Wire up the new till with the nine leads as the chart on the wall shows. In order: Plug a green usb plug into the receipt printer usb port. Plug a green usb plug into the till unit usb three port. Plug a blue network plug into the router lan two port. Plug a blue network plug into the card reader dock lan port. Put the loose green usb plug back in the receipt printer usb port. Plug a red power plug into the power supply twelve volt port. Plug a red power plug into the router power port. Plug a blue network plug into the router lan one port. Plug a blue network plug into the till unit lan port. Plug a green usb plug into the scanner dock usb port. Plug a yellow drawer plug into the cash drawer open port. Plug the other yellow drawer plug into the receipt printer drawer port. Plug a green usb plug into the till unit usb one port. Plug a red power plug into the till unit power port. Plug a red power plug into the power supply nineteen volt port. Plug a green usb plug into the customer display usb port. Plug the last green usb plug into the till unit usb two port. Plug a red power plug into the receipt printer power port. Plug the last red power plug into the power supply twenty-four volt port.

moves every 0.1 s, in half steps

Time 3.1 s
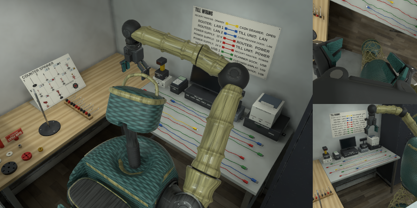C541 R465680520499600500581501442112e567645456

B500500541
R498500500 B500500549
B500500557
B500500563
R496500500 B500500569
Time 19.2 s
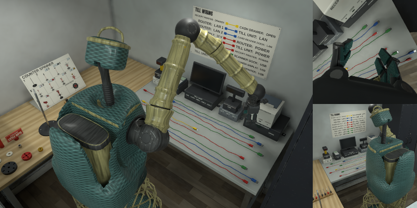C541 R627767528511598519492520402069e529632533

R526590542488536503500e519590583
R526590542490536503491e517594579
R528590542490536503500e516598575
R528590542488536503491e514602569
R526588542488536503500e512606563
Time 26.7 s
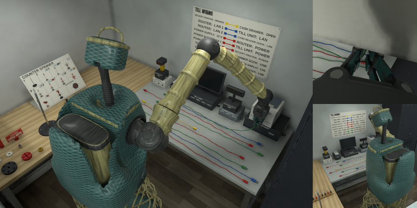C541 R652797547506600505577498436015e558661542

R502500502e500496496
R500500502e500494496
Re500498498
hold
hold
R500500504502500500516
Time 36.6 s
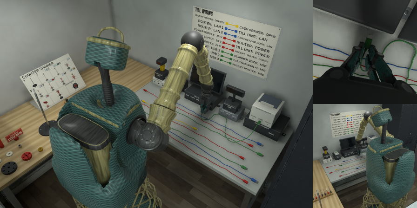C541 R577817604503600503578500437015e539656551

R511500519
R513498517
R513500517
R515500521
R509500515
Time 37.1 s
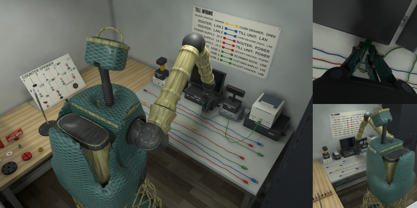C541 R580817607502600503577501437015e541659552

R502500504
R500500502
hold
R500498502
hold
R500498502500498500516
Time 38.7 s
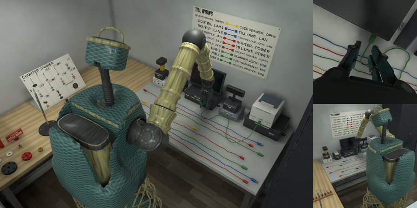C541 R576808607502600505587501451031e540650546

R463486516500464500500
R459492518502464500503
R457498521502464500500
R452502525502464500500
R450502527502464500500
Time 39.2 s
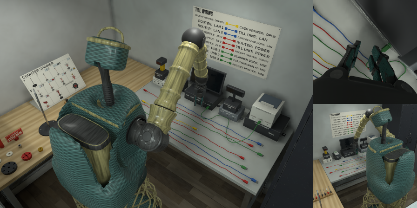C541 R565806612500600507599501484034e539649545

R450502527500464500500
R450504527500464500500
R452504527502466500500
R450504527502466502500
R450504527502464502503
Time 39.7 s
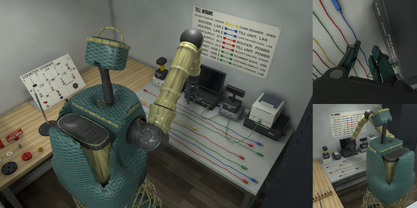C541 R553807619499600507599500514034e537651548

R452504527502464500500
R450502527502464500500
R450502525502464500500
R452504525502464500500
R457506523502464500500
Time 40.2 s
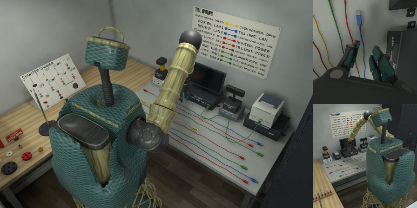C541 R539808627496600507588500547037e536654551

R461506522502466500500
R465506520502466502500
R471508516502468502500
R475516515500474500500
R475520513500482500500
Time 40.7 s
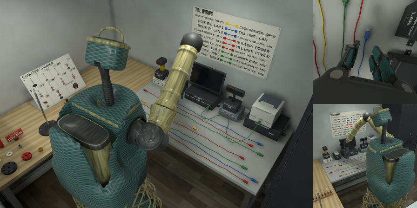C541 R530810632494600507569500572037e538659554

R484514507502490500500
R496504502
hold
R500498500500500500500
R498502500500500500493
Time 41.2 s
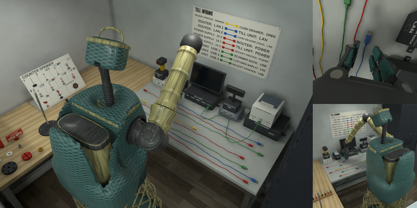C541 R527813634493600507565499576037e538661555

R498512502
R500524502498498500491
R500532504
R498534504
R496532502
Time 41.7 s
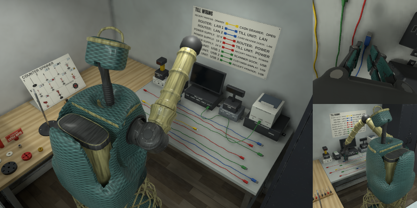C541 R527819634493600506564500577025e538666558

R498524500
R500514500
hold
hold
R498502500500500500482
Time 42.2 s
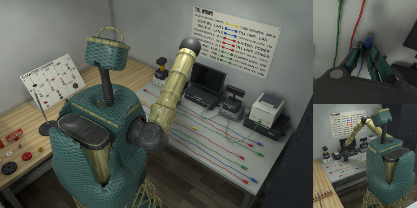C541 R527823635493600506564500577025e537668559

hold
hold
hold
hold
hold
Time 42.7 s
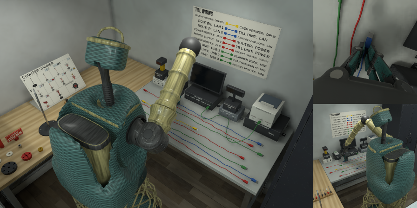C541 R527823635493600506564500577013e537668559

hold
Re526510494
Re547518487
Re553522485
Re555524483
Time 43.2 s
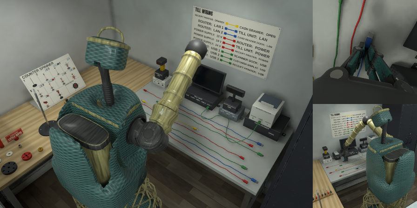C541 R527823634493600506564500577013e545671557

Re555526483
Re555530481
R498502502e555534481
Re555538479
Re557542477
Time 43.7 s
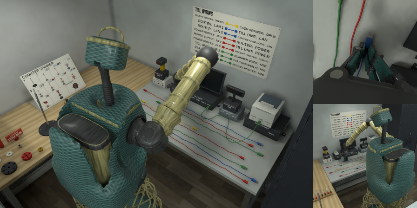C541 R526823635494600506564500577013e559679552

R500500500500498500500e557546477
Re555548477
R498500502502500500500e553554477
Re554558475
Re552564475
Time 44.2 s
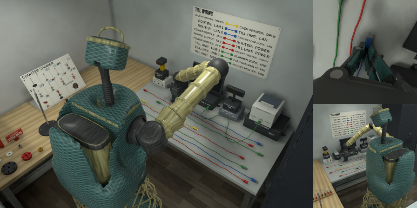C541 R526823635494600506564499577013e574693545

Re548566475
R500498500e541562476
R500482502e525532483
R498468502500504500500
R494460502500514500500
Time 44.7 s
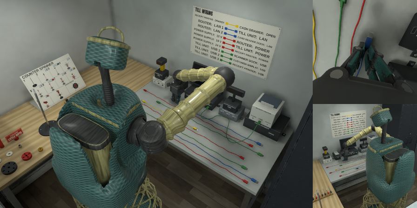C541 R527818635494600506566500575013e582703540

R490460503500526500500
R485464509500532500500e488474505
R479470513500534500500
R473478518500536500500
R469486520500536500500
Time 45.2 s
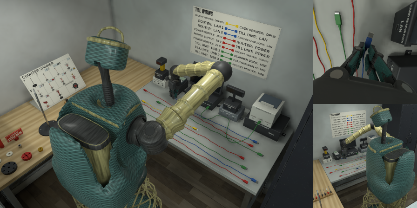C541 R521810638496600508586500551013e578695542

R465494524500534500500
R458498528500534500500e462494532
R456498529500536500500e460496534
R454500529502536500500e456494535
R454502531502536500500e454494535
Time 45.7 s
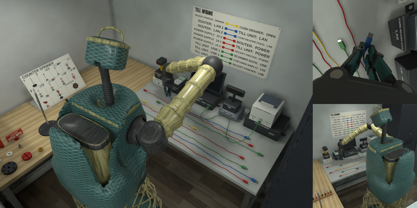C541 R510810646498600509598500520013e568692551

R454502531500536500500e452498535
R454502529500534500500e450498535
R454502529502534500500e450498533
R454502529502536500500e450500533
R456502529500536500500e450502531
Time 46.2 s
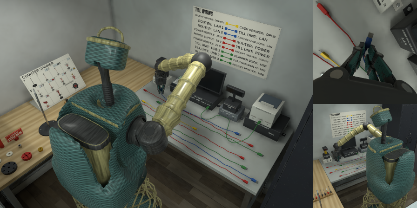C541 R498810655501600509599500486013e554692560

R460506530500536500500e450502529
R464506528502536500500e452504527
R470506526502534500500e457504523
R476508527502534500500e459506522
R480514529500534500500e463518522
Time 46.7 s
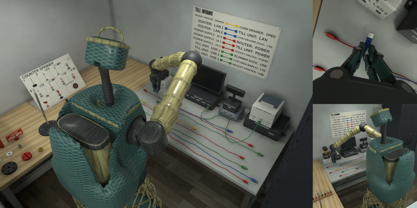C541 R490812662504600509590501457013e542694568

R486520531500532500500e475534521
R496524528500528500500e483536517
R505520522502522500500e487524511
R503510510502512500500e494512506
R502502502
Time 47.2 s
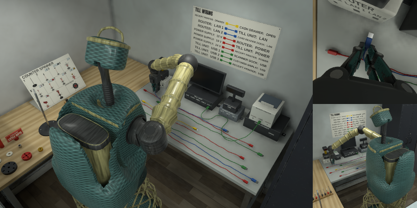C541 R489817668505600507578501438013e537701572

hold
hold
hold
hold
R503498510500502500500
R511498521500504500500
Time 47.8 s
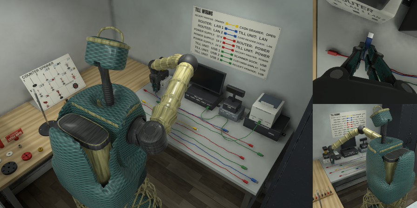C541 R489817668505600508578501438013e537701572

R513500523
R511500519500502502500
R511498517
R511498515
R511500515
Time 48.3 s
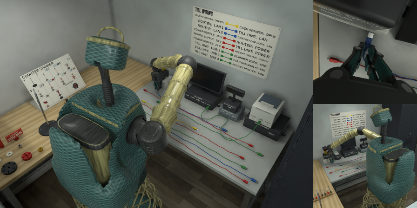C541 R493817674504600507577501436013e536704573

R513500517
R513500517
R513500517e500512502
R509500511502500498500e502506500
R504500502e504498498
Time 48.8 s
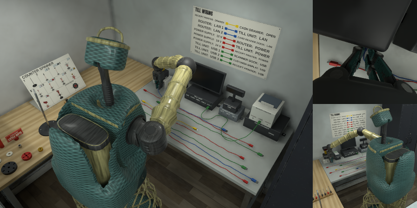C541 R495817677504600506577501436013e536707573

hold
hold
R502500500500502500516
hold
hold
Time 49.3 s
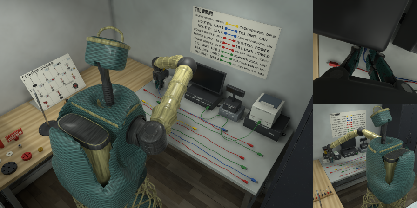C541 R495817677505600507576501436028e536706573

R496500500
R496496498
R496480496
R496462492500502500500
R503444478500512500500
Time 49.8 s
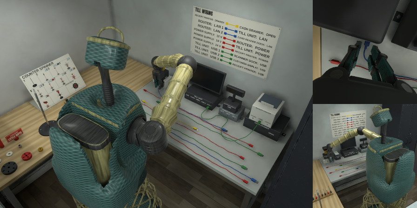C541 R495813676505600507576501435029e536703572

R514436461500524500500e528436474
R537450444500530500500e546436463
R560472429500532502500e559442455
R573490424498532502500e563450452
R577498424498530502503e561458452
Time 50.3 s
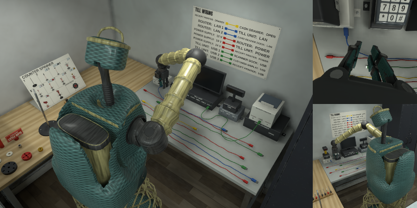C541 R504803662506600507559502419029e548686562

R575502424498528502500e559462449
R577502424498528500500e557466447
R577502422498528500500e553466447
R577500422498528502500e551466445
R577500424498528502500e552470443
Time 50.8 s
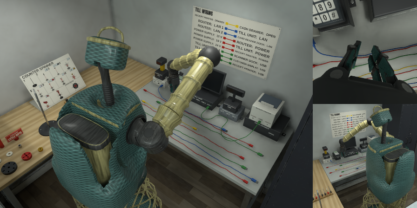C541 R524803641507600505535502406032e563676547

R575500424498528500500e547474445
R575502426498528500500e543474445
R573502426498528500503e542476442
R573500426498528500500e542476440
R575500424498528502500e540478438
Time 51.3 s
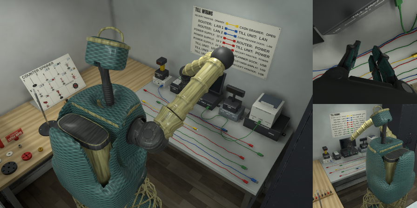C541 R546803619507600502507502400035e575669530

R575500424500528502500e540480436
R575502424498528500500e538484436
R574500428498528500500e536484436
R573500426498528500500e534486436
R573500426500528500500e532486434
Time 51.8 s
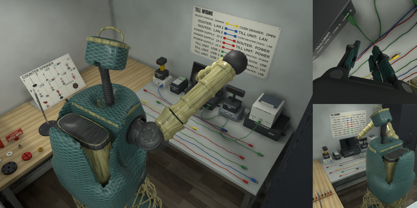C541 R567804598506600500480502402035e586664512

R573502426500528500500e532490432
R575500426498528500500e530492432
R575500426498528500503e528494430
R572502428498528500500e526496431
R570506428498528500500e524500435
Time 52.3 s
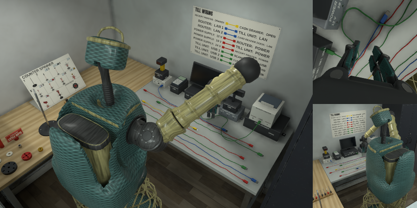C541 R585804579505600499457502410038e594662492

R564514438500530500500e519504447
R553526447500528500500e516510465
R534532466498522500500e511514491
R517534483498516500500e506514508
R506522494
